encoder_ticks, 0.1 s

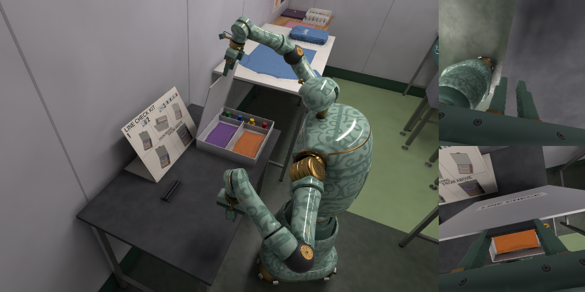R joints 153 10 -114 50 -97 125 -8, 605 -122 1197, 22 0 -98, 1 -100 1, 70. L joints 141 106 -108 133 148 -140 -7, 325 441 903, -1 0 -100, 100 0 -1, 16. Torso joints 186. Base. Camera 175 998 1765, 28 -70 -66, -91 -42 6
3788,2156,753,2611,940,3468,1954,70,3658,3255,815,3561,3734,460,1969,16,186,0,0,2048

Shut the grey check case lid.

3800,2184,766,2675,944,3459,1995,66,3658,3256,816,3562,3735,459,1970,16,186,0,0,2048
